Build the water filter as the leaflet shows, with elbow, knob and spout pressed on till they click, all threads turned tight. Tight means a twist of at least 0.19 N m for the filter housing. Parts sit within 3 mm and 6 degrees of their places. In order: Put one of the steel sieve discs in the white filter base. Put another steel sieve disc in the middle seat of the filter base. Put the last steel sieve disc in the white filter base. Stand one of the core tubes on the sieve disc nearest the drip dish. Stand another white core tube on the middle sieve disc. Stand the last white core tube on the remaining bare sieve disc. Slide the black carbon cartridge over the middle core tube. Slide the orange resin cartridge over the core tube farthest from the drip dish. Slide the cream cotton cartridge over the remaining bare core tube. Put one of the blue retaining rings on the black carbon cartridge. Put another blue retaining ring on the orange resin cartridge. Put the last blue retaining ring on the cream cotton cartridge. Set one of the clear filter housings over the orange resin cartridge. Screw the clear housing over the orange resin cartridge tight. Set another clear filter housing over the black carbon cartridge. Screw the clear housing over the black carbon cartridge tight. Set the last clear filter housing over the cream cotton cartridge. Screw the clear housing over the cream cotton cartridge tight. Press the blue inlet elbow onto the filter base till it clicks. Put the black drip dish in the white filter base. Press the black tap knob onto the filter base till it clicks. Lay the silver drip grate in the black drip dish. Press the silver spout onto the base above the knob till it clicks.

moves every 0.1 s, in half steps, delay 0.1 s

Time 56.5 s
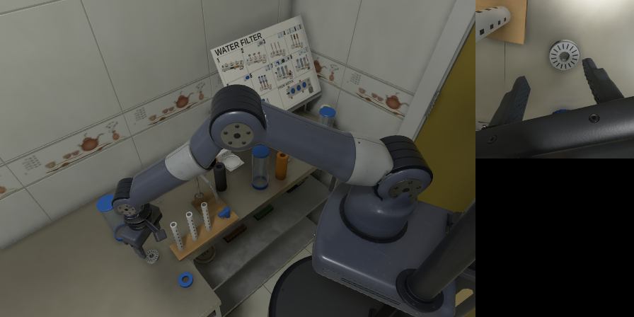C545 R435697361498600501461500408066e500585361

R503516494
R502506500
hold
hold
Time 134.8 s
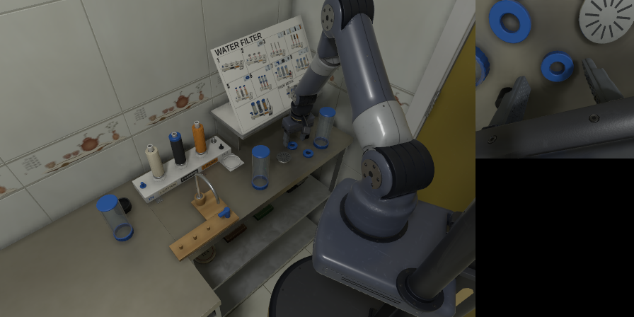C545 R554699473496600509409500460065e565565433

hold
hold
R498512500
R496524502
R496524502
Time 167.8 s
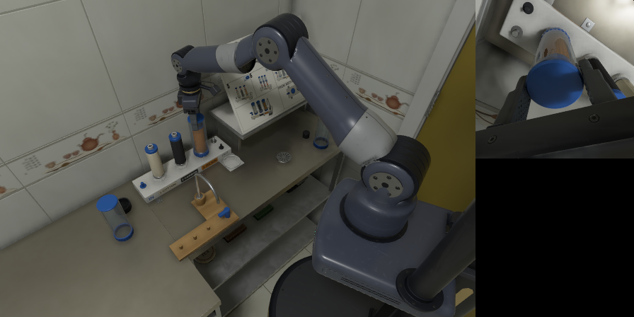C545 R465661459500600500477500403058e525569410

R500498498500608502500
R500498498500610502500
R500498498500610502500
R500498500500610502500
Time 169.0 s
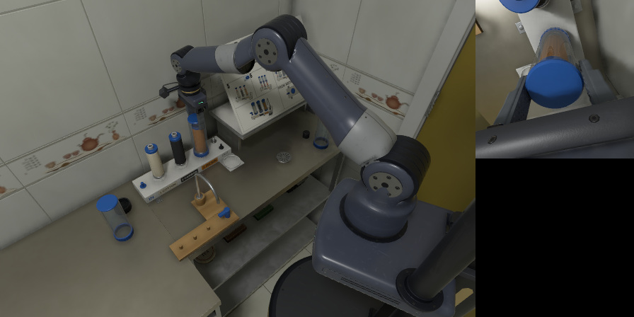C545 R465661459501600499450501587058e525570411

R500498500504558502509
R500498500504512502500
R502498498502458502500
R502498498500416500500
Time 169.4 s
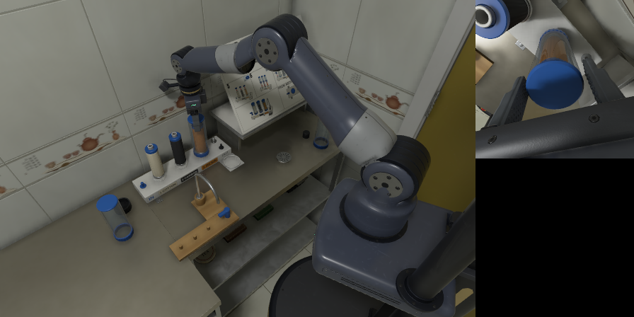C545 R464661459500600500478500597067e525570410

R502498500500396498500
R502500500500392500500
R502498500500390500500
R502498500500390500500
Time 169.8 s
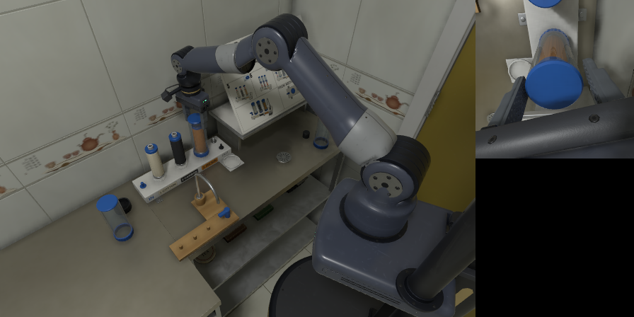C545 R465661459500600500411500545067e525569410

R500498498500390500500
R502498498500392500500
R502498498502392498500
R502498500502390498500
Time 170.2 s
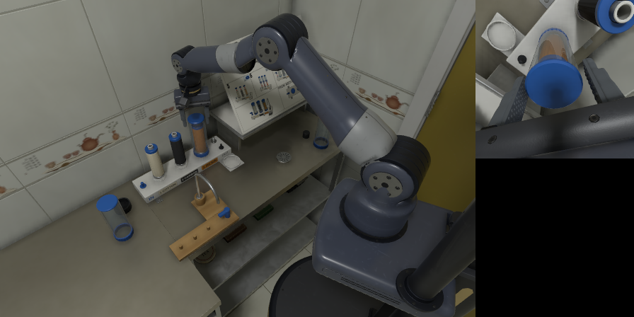C545 R465661459500600500407500464067e525569410

R502498500500392500500
R502500500500392500500
R502500498500390500500
R502498498500392498500
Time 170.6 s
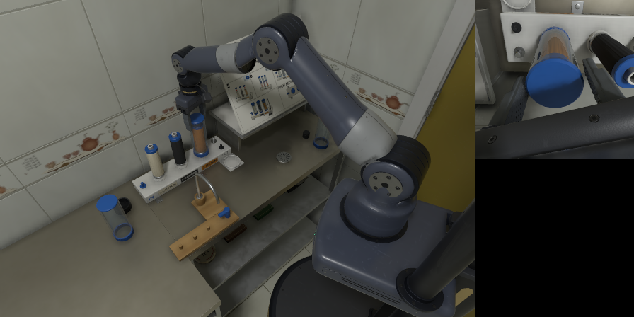C545 R464661459500600500463500407067e525569410

R502498500500392498500
R502498498500400500500
R502498498500440500500
R502498500500480500500
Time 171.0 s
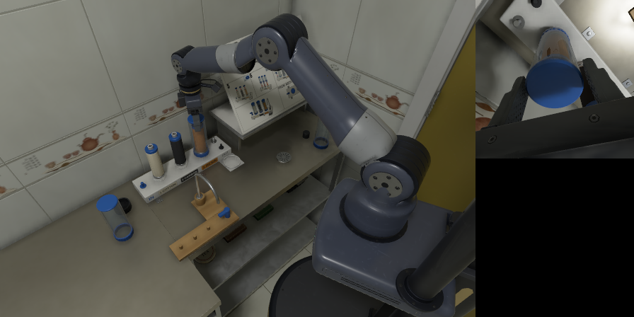C545 R465661459500600500529500404067e525569410

hold
hold
R502498498502506500485
R502498498502516500500
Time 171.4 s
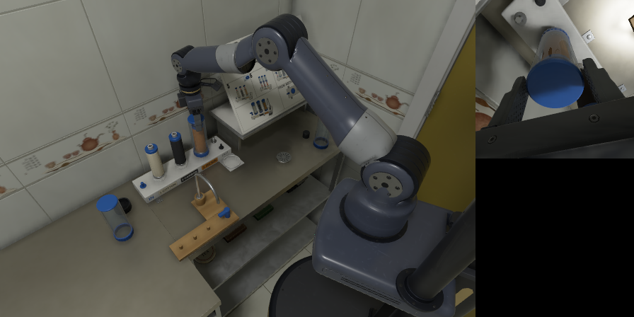C545 R465661459500600500529500404067e525569410

R500498500500548500500
R502500500500582502500
R502500500500602502500
R502500500500608502500
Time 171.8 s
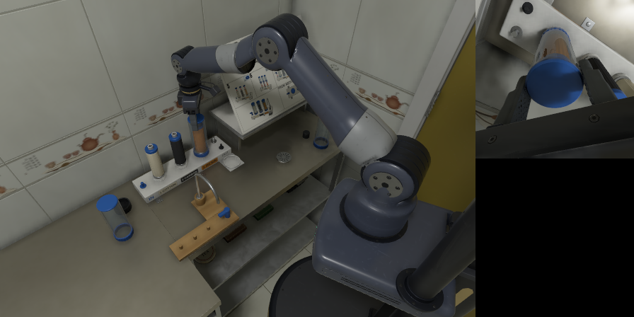C545 R465661459500600500476500403058e525569410

R502500498500610502500
R502500498500610502500
R502500498500610502500
R500500498500608502500
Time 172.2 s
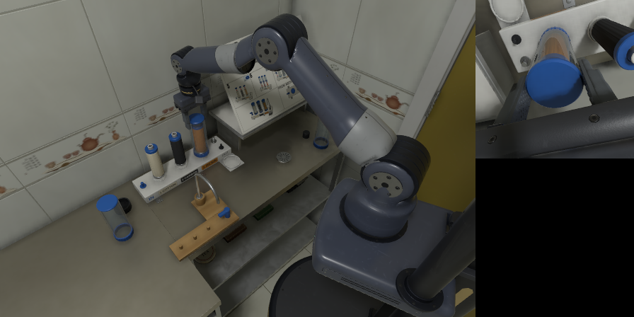C545 R465661459501600500412501453058e525570410

R500500498500608502500
R500500498500612504500
R500500498500610504500
R500500498502610504500
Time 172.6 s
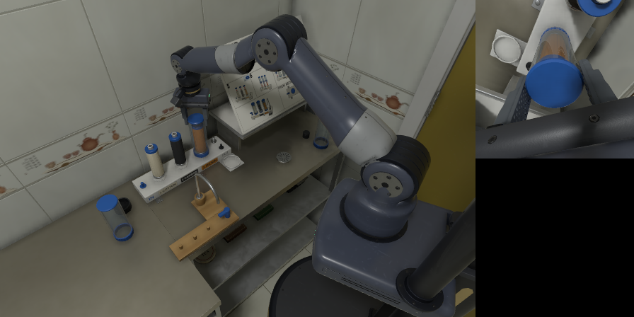C545 R465661459501600500406501533058e525570410

R500500498502610504500
R500500498502608504500
R498500498502606504500
R498500500502596502510
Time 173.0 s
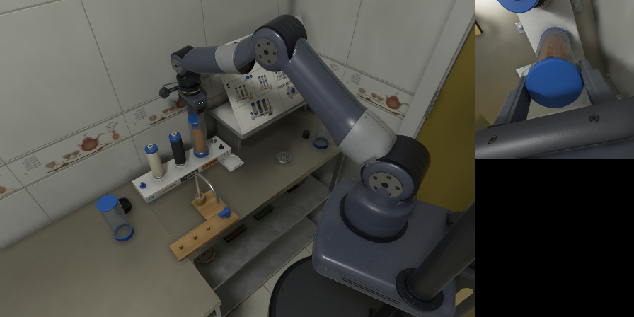C545 R465661459501600499460501592058e525570411

R498498500502556502509
R500498500502512502500
R502498498502460502500
R502498498502418502500
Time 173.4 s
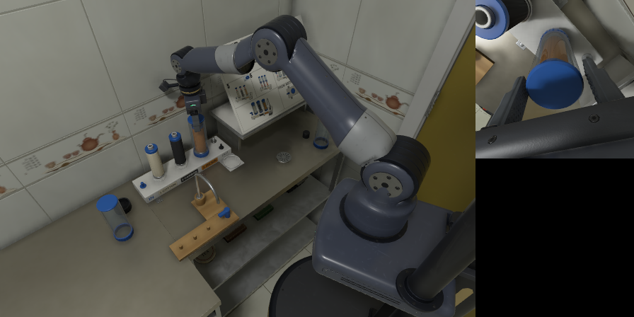C545 R464661459501600499478501598067e525570411

R502498500502398500500
R502498500500392500500
R502498500500390500500
R502498500500392498500
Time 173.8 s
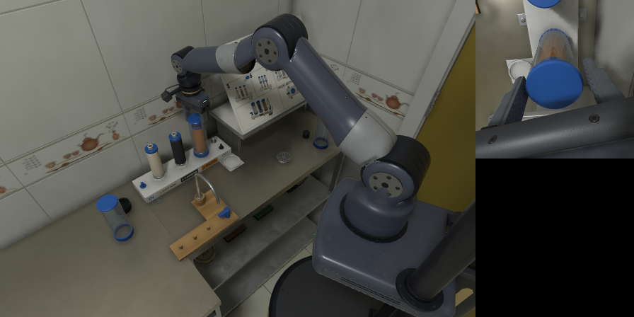C545 R465661459500600500417500555067e525570410

R502498498500390498500
R500500498500390500500
R502500500500390500500
R502498500500390500500
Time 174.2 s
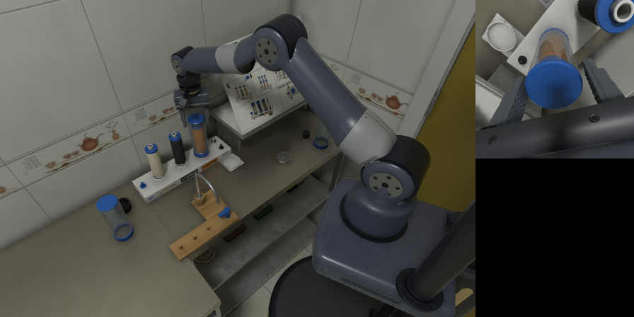C545 R464661459500600500406500466067e525570410

R502498500500390500500
R502498498502392500500
R502498498502390500500
R500498498500390498500
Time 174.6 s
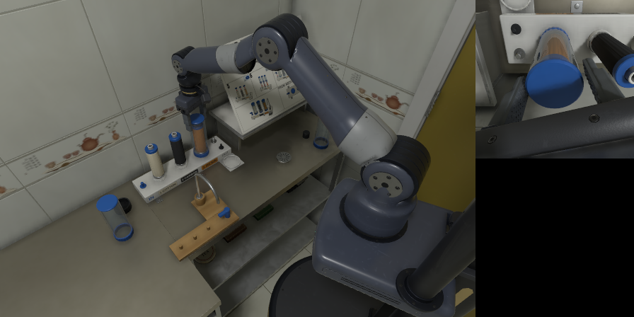C545 R465661459500600500462500408067e525569410

R502498500500394498500
R502500500500406500500
R502498500500442500500
hold
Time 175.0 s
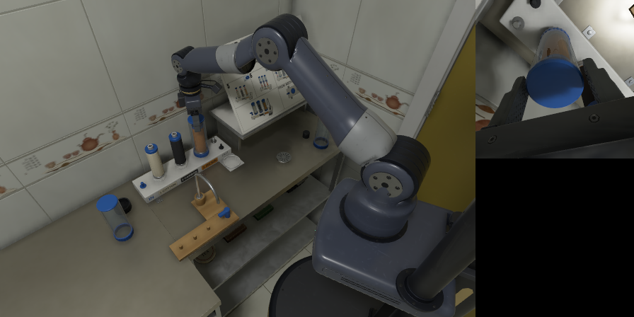C545 R465661459500600500523500403067e525570410

hold
hold
R502498498500504500485
R502498498500514500500
R502498500500546500500
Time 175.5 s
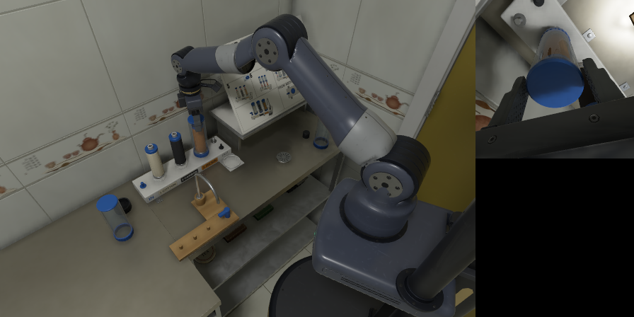C545 R464661459500600500525500403059e525570410

R502500500500580502500
R502500500500598502500
R502500500500608500500
R502500498500612500500
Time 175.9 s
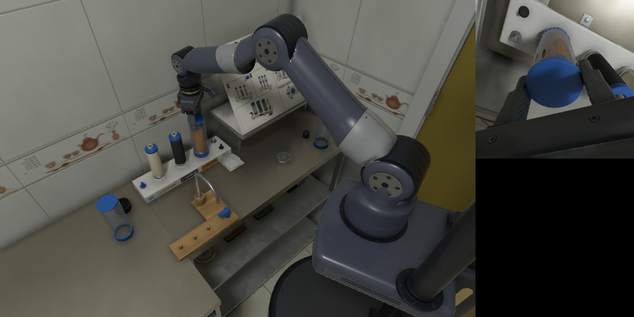C545 R464661459500600500475500403058e525570410

R502500498500612502500
R502500498500608502500
R502500498500610502500
R500500498500610502500
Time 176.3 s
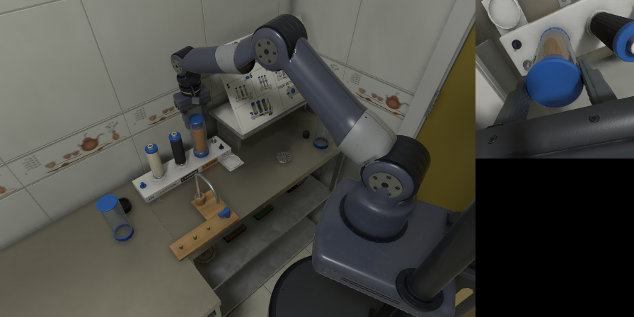C545 R465661459501600500407501463057e525570410

R500500498500610502500
R500500498500608502500
R500500498502610502500
R500500498502608502500
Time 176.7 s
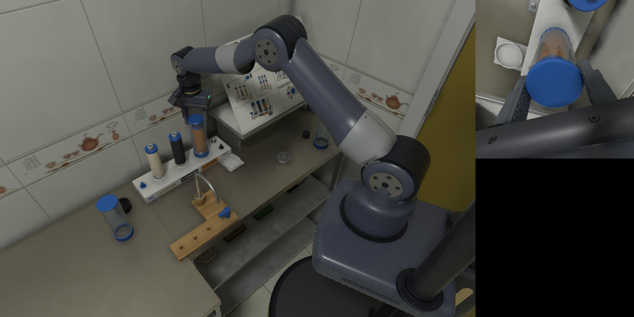C545 R465661459501600500406501535057e525570411

R500500498502610502500
R498500498502604502500
R498500498502590502510
R498500500502556502509
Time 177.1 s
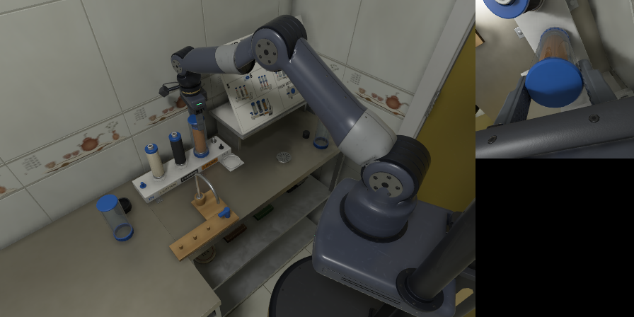C545 R465662459501600499461501592057e525570411

R500498500502512502500
R502498500502462500500
R502498498502424500500
R502498498500402500500
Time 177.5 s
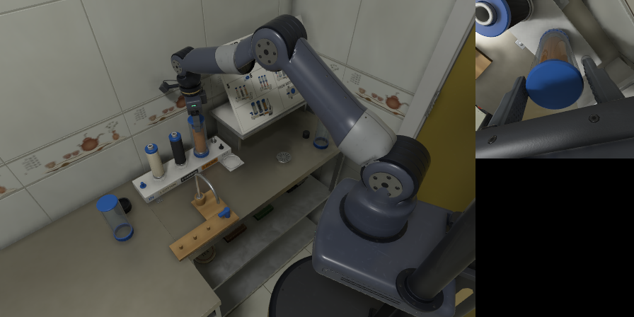C545 R464662459501600500464500593066e525570410

R502498500500392500500
R502498500500392500500
R502498500500392500500
R502498500500390500500
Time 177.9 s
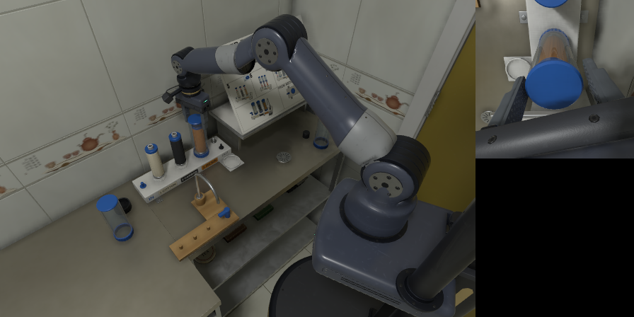C545 R464662459500600500408500539066e525570410

R502498500500390500500
R502498498502390498500
R502498498502390498500
R500498498500392500500
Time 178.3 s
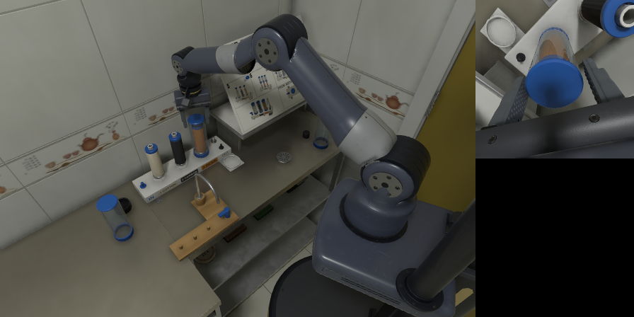C545 R465662459500600501409500458066e525570410

R502500500500392500500
R502500500500390500500
R502498500500390498500
R502498500500398498500
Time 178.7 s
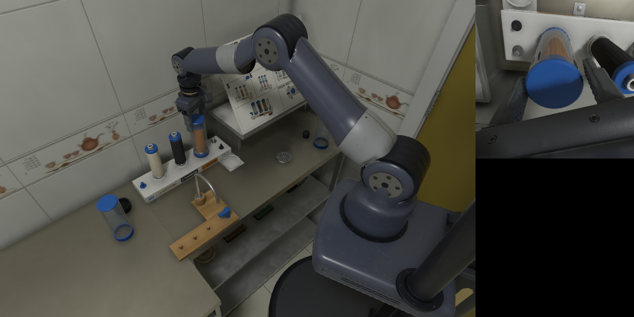C545 R464662459500600500460500408066e525570410

R502498498500410500500
R502498498500446500500
hold
R500500500500498500500
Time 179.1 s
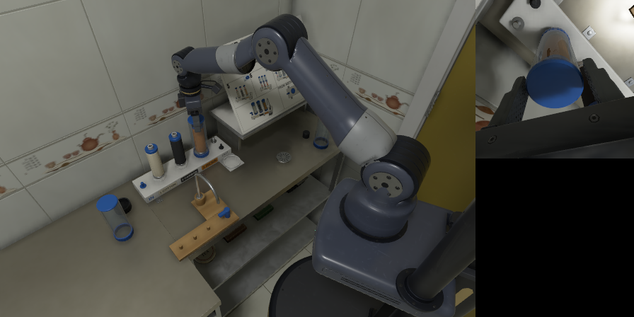C545 R465662459500600500522500402066e525570410

hold
R502498498500500500485
R502498498500504500500
R502498500500514500500
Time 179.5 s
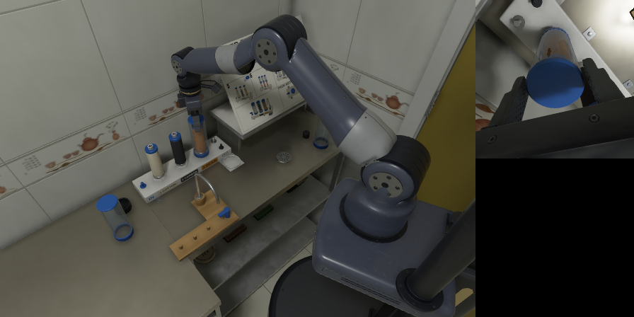C545 R464662459500600500522500402065e525570410

R502498500500544502500
R502498500500576502500
R502498500500594500500
R502498500500604500500
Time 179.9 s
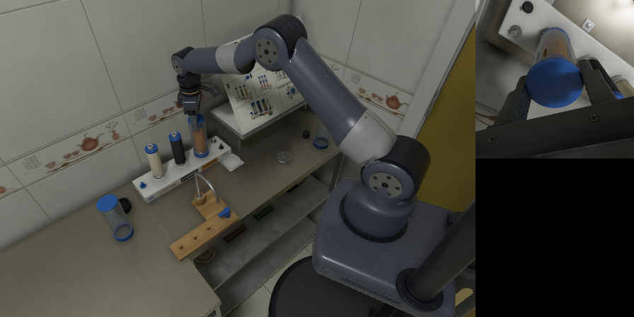C545 R464662459500600500490500400057e525570410

R502498498500610502500
R502498498500610502500
R502498498500610502500
R502498498500610502500
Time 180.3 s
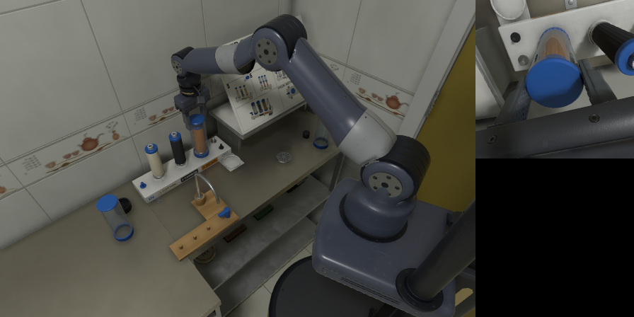C545 R465662459500600500415500447057e525570411

R500498498500610502500
R500498498500610502500
R500498498502608502500
R500498498502610502500
